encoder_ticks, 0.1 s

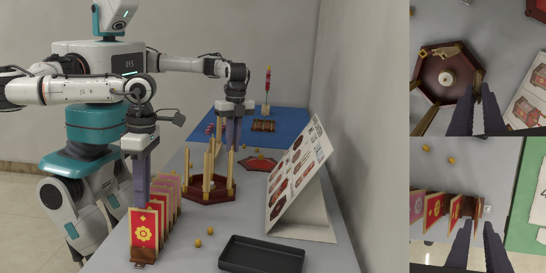R joints 91 72 -88 92 90 -93 9, 451 -449 161, 0 0 -100, 18 -98 0, 20. L joints 89 14 -86 74 88 -93 15, 520 44 150, 0 0 -100, 71 70 0, 14. Torso joints 314. Base. Camera 869 -1168 559, -33 90 -28, 93 36 3
3088,2872,1047,3097,3075,986,2155,20,3059,2203,1065,2894,3050,989,2223,14,314,0,0,2048

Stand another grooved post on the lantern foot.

3088,2872,1047,3097,3075,986,2155,20,3058,2203,1065,2894,3050,990,2223,32,314,0,0,2048
